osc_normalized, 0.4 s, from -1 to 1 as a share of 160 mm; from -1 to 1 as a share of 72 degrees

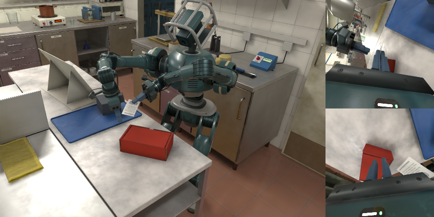R 545 -118 144, -10 18 -98, -72 -69 -5, 14. L 394 -136 151, 86 -36 -35, -39 -4 -92, 0. Base. Camera 1304 500 751, -77 -40 -50, -48 88 3

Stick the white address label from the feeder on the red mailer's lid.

[-0.028, 0.116, -0.036, 0.008, 0.008, -0.004, 0.75, 0.277, 0.495, -0.031, -0.002, -0.020, 0.057, 1.00, 0.000, 0.000, 0.000]
